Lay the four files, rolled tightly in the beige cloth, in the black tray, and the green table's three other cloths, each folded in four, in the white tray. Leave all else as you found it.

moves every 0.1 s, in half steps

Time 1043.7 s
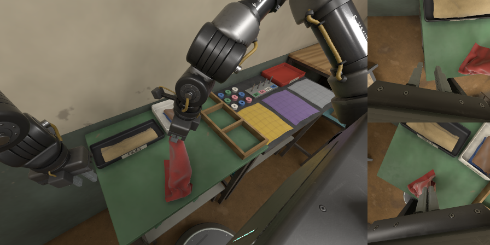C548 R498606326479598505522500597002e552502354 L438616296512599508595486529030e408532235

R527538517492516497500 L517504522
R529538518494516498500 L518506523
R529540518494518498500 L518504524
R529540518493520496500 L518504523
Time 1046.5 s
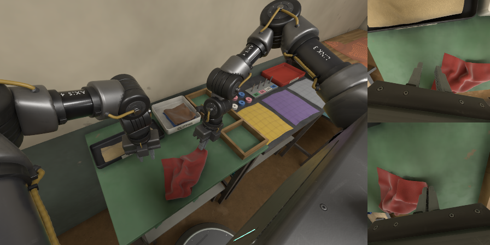C548 R525643344486599490576517563002e572537383 L475636326504600502597496524030e434542285

L553530524500504500500e542522541
L536528518
L529528514500500500500
L521526511
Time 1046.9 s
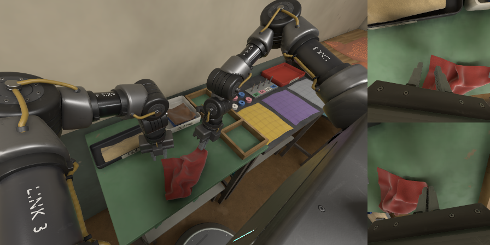C548 R525643344486599490576517563002e572537383 L484642330503600501597496523030e441547292

L520526510
L515520507
L510512504
hold
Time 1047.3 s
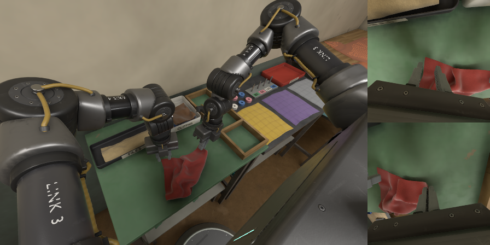C548 R525643344486599490576517563002e572537383 L487646332503600501597497523030e444550294

hold
hold
L498510499499498502500
L498520499499496502500
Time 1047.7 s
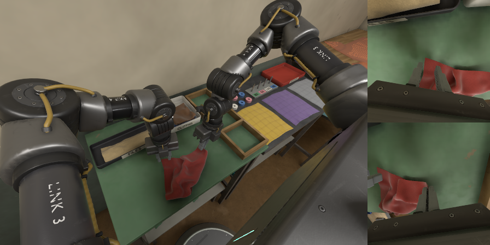C548 R525643344486599490576517563002e572537383 L487648332503600501597497524030e445551295

L499524497500496500500
L499522497500496500500
L499514497
hold
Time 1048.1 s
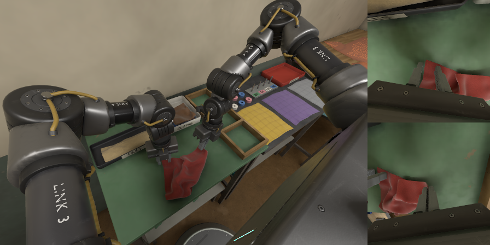C548 R525643344486599490576517563002e572537383 L487652331503600501596497526030e445554295

L500500500
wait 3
L500502500
L500504500
L501506498
